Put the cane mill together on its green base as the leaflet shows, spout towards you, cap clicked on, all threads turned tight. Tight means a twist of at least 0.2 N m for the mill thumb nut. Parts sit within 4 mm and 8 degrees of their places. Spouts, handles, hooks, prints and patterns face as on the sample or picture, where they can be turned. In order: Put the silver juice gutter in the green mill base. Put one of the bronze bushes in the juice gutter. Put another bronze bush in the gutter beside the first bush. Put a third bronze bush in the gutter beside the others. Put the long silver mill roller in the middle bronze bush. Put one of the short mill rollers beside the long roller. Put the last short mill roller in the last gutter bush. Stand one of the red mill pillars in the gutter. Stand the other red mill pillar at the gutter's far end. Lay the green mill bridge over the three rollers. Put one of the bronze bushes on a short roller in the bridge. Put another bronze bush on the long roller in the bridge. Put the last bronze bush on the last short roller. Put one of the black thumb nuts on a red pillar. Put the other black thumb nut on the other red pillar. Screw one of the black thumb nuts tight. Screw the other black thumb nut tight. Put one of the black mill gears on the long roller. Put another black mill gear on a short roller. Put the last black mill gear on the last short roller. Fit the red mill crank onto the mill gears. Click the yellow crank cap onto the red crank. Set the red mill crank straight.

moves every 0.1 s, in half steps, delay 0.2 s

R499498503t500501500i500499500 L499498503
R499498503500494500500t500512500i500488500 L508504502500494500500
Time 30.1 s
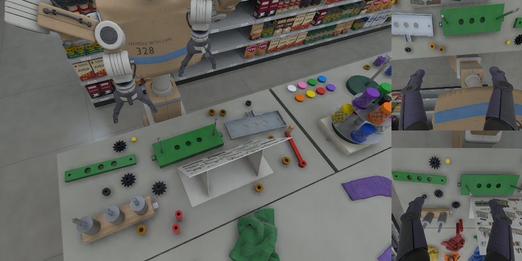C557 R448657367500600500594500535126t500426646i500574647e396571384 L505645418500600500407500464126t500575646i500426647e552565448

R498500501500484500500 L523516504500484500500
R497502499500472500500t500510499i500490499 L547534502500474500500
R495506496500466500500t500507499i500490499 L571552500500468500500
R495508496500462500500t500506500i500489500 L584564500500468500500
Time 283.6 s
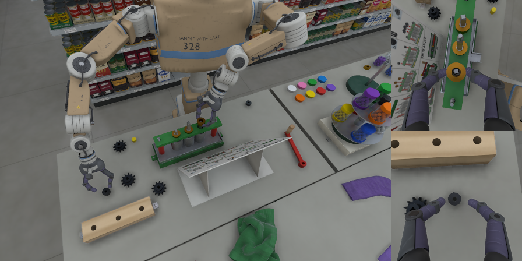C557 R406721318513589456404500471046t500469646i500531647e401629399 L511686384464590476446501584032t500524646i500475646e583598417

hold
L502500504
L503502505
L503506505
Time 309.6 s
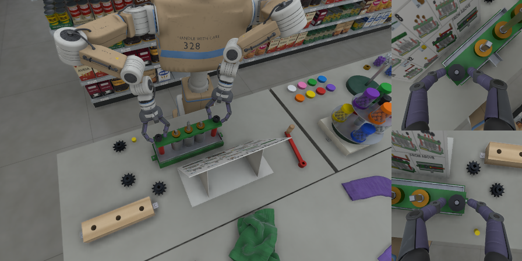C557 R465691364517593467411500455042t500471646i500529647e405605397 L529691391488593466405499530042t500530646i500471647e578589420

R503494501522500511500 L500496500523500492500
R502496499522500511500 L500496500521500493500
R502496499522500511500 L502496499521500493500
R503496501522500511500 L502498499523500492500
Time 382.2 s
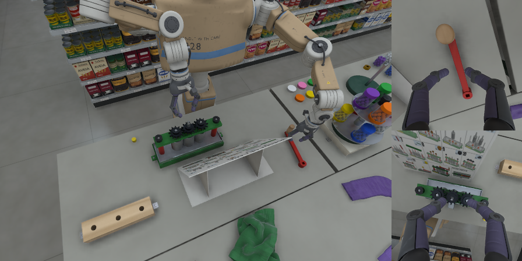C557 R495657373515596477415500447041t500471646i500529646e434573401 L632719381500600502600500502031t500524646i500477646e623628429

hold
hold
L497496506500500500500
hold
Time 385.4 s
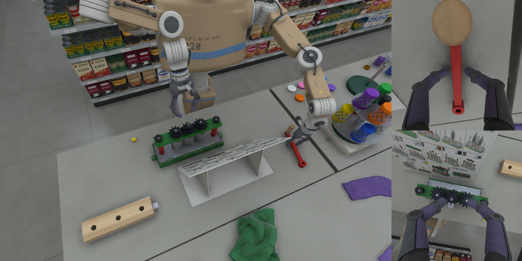C557 R495657373515596477415500447041t500471646i500529646e434573401 L633731381500600500598500520031t500524646i500477646e617636427

Lt500495500
Lt500495500i500504500
Lt500495500
Lt500495500i500504500
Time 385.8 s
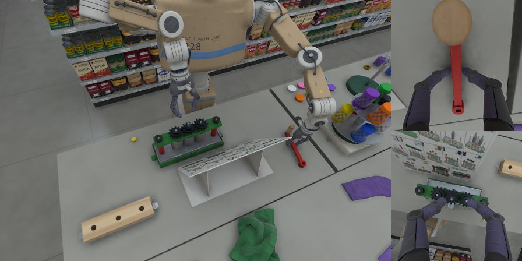C557 R495657373515596477415500447041t500471646i500529646e434573401 L633731381500600500598500520021t500518646i500481646e617636427

Lt500498500i500504500
Lt500489495i500517493
Lt500477488i500533482
Lt500469480i500543470
Lt500470481i500542471
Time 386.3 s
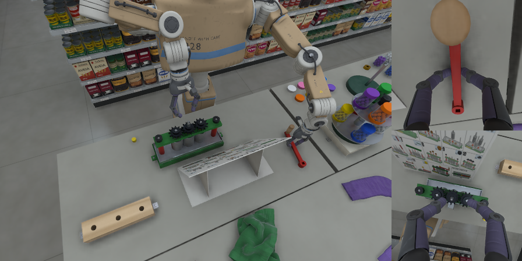C557 R495657373515596477415500447041t500471646i500529646e434573401 L633731381500600500598500520013t500514645i500484646e617636427

Lt500470482i500543471
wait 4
L497494506
hold
hold
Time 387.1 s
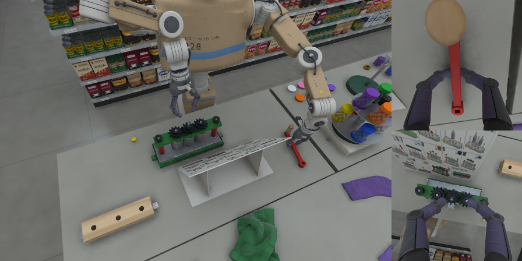C557 R495657373515596477415500447041t500471646i500529646e434573401 L633731381500600500598500520012t500513645i500484645e617636428

hold
Rt500503499i500497499 L498464508500508500500
Rt500509497i500487497 L499434514500516500500
Rt500504499i500495499 L502418524498528501500
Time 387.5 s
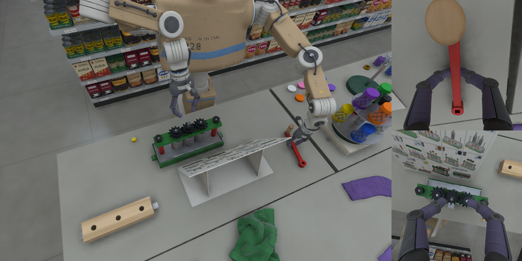C557 R495657373515596477415500447041t500471646i500529646e434573401 L633731381500600500598500520012t500513645i500484645e619635428

Rt500509498i500487497 L500422537500536500500e556444536
Rt500496502i500505502 L494432544500540500500e550448541
L487440548500542500500e543452538
L476450547501542502500e531458536
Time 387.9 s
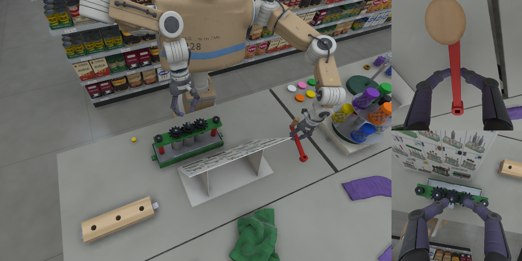C557 R495656373515596477415500447022t500479644i500518644e434573401 L633714387501600499600499495012t500513645i500484645e632623437

L466450546501540502500e525456530
L457452546501540502500e519456526
L448452547500540500500e512460521
L440450544500542500500e501458511
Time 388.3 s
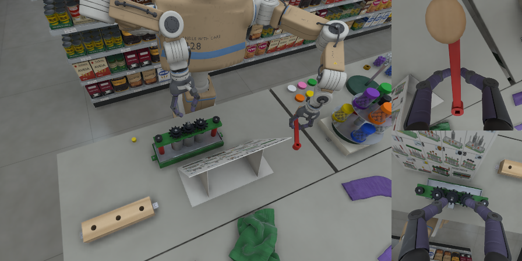C557 R495657373515596477415500447036t500474646i500526646e434574401 L629706395500600498596499470012t500513645i500484645e639614445

L434452543503542501500e498460505
L427450538503540501500e488454495
L423448535501540502500e485456493
L417446536501540502500e477454487
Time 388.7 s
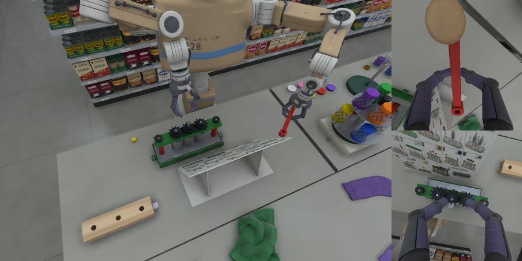C557 R495656373515596477415500447036t500474646i500526647e434573401 L617697403500600499583499444012t500513645i500484645e639605448

L415446533503540501500e472452481
L411444528502540499500e461446474
L409442525500540500500e455448472
L406440524501542502500e451450472
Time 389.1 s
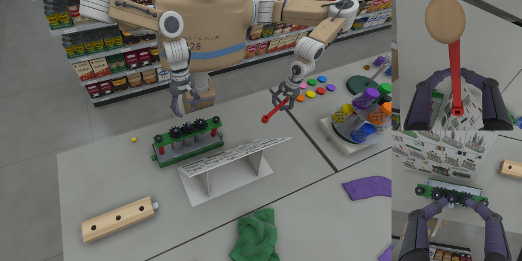C557 R495657373515596477415500447036t500474646i500526647e434574401 L598685410500600499561499421012t500513645i500484645e634595445

L403438523503542501500e446452472
L404436520503542501500e440452474
L408438519503540501500e437452477
R499496503 L410436515501540502500
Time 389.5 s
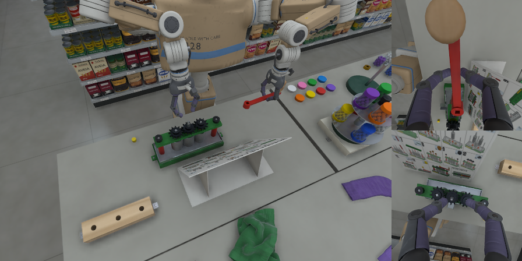C557 R495657373515596477415500447036t500474646i500526647e434574401 L582675414500600499539499408012t500513644i500484645e624585440

L415438512500540500500t500471484i500544470
L427442508500542500500
L439448506501540502500
L459462504501536502500
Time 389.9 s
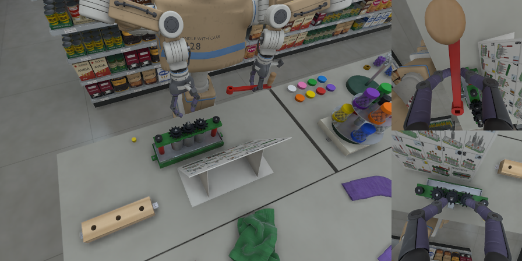C557 R495657373515596477415500447036t500474646i500526647e434573401 L563661417500600499507499400012t500513645i500484645e611575437

L474474503500530500500
L489486501500518500500
hold
hold
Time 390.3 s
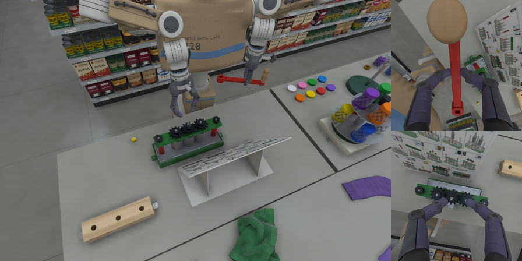C557 R495657373515596477415500447036t500474646i500526647e434573401 L557656417500600500487500401012t500513645i500484645e606572438

hold
hold
hold
L501500502
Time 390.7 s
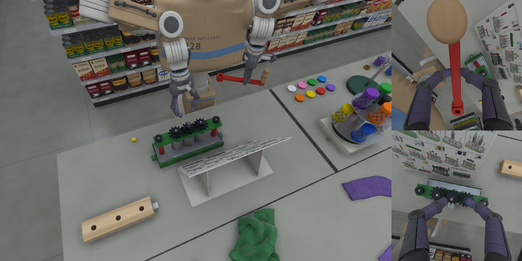C557 R495657373515596477415500447036t500474646i500526647e434573401 L557656417500600500486500401012t500513645i500484645e606572438

L503500501
hold
hold
hold
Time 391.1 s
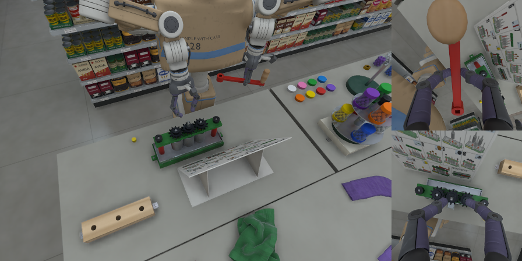C557 R495657373515596477415500447036t500474646i500526647e434573401 L557656416500600500486500401012t500513645i500484645e606572437

B500500499
B501499492
B502497481
B503494467
R498498501 B503491454
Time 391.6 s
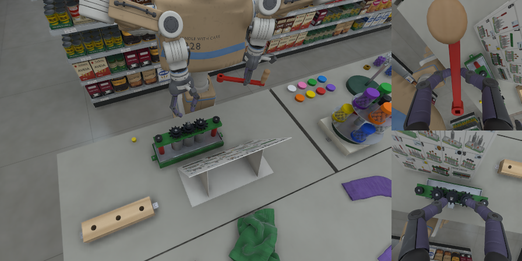C557 R494656373514596477415500448036t500474646i500526647e432573402 L557656416500600500485500401012t500513645i500484645e605572435

B504489442
B505488433
B506487427
B506486422
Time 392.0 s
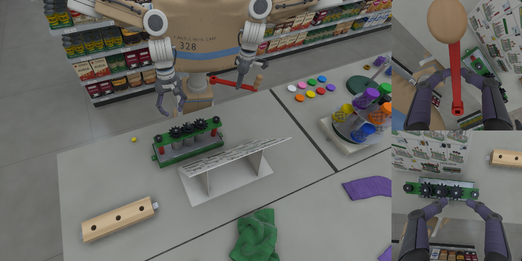C557 R476656374511596475408500460036t500474646i500526647e418573413 L544656407500600500471500404012t500513645i500484645e594572418

B506486418
B506486418
B506486422
B505486427
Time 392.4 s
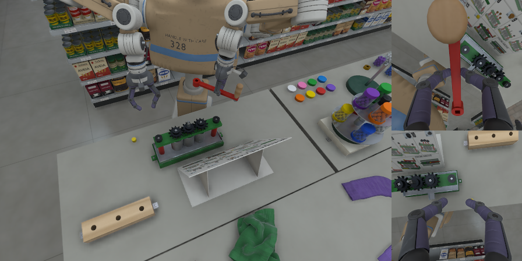C557 R449657380505596473402500481036t500474646i500526647e400573432 L523656398500600500451500413012t500513645i500484645e573572398

B505488435
B504490446
B504492456
B502495470
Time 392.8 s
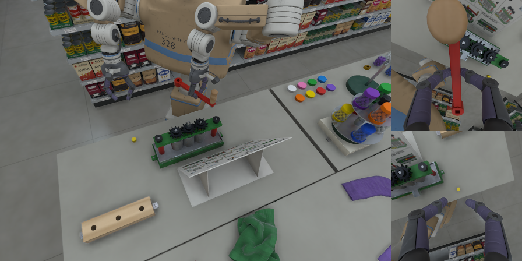C557 R426656392500596473400500501036t500474646i500526647e389573450 L501656395500600500435500424012t500513645i500484645e552572385

B501497483
hold
hold
hold
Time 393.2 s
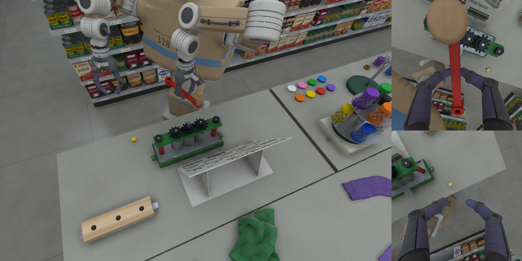C557 R418656397498596473400500509036t500474646i500526647e386573457 L493656394500600500429500430012t500513645i500484645e545572381

hold
hold
hold
L500498500500512500500
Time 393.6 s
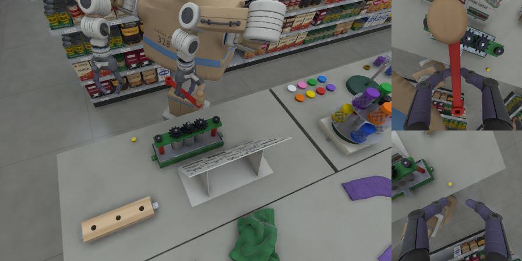C557 R418656397498596473400500509036t500474646i500526647e386573456 L494656394500600500429500430012t500513645i500484645e545572381

L499500498500524500500
L494502494500532500500
L492504489500536500500
L489506483498540501500
